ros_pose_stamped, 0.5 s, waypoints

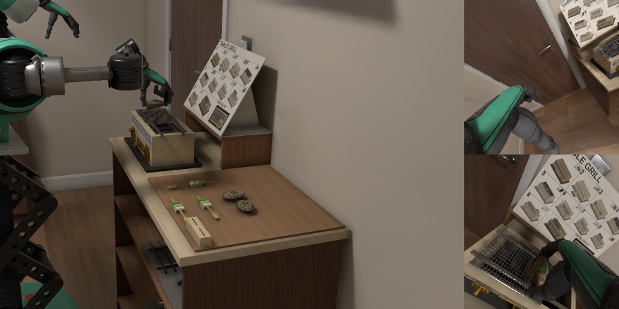R 555 33 1006, -2 0 -100, 99 -16 -2, 63, tips 15 7 125, 24 85 126, 6 85 125, -10 43 56, -22 42 51. L 364 497 1188, 0 0 -100, -100 0 0, 96, tips 15 12 123, 21 -106 124, 4 -106 125, -13 -107 122, -28 -104 102. Base. Camera -258 -1741 1525, 51 79 -34, 85 -53 5
right_pose: {position: {x: 0.5555, y: 0.0329, z: 1.0056}, orientation: {x: -0.761, y: -0.649, z: 0.007, w: 0.008}}
right_gripper: {position: 0.0630}
right_thumb: {thumb_x: 0.0155, thumb_y: 0.0069, thumb_z: 0.1246}
right_index: {index_x: 0.0240, index_y: 0.0850, index_z: 0.1255}
right_middle: {middle_x: 0.0062, middle_y: 0.0848, middle_z: 0.1254}
right_ring: {ring_x: -0.0101, ring_y: 0.0432, ring_z: 0.0557}
right_little: {little_x: -0.0219, little_y: 0.0418, little_z: 0.0507}
left_pose: {position: {x: 0.3640, y: 0.4974, z: 1.1883}, orientation: {x: -0.707, y: 0.707, z: 0.000, w: 0.000}}
left_gripper: {position: 0.0960}
left_thumb: {thumb_x: 0.0151, thumb_y: 0.0120, thumb_z: 0.1231}
left_index: {index_x: 0.0211, index_y: -0.1057, index_z: 0.1242}
left_middle: {middle_x: 0.0040, middle_y: -0.1062, middle_z: 0.1253}
left_ring: {ring_x: -0.0125, ring_y: -0.1069, ring_z: 0.1215}
left_little: {little_x: -0.0281, little_y: -0.1044, little_z: 0.1022}
base: {forward: 0.0000, left: 0.0000, turn_left: 0.000}

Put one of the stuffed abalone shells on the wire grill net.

right_pose: {position: {x: 0.5837, y: 0.1184, z: 0.9882}, orientation: {x: -0.760, y: -0.650, z: 0.000, w: 0.003}}
right_gripper: {position: 0.0482}
right_thumb: {thumb_x: 0.0152, thumb_y: 0.0182, thumb_z: 0.1244}
right_index: {index_x: 0.0229, index_y: 0.0804, index_z: 0.1255}
right_middle: {middle_x: 0.0062, middle_y: 0.0781, middle_z: 0.1250}
right_ring: {ring_x: -0.0102, ring_y: 0.0435, ring_z: 0.0556}
right_little: {little_x: -0.0215, little_y: 0.0418, little_z: 0.0507}
left_pose: {position: {x: 0.3638, y: 0.4975, z: 1.1885}, orientation: {x: -0.707, y: 0.707, z: -0.001, w: 0.000}}
base: {forward: -0.0001, left: 0.0000, turn_left: 0.000}
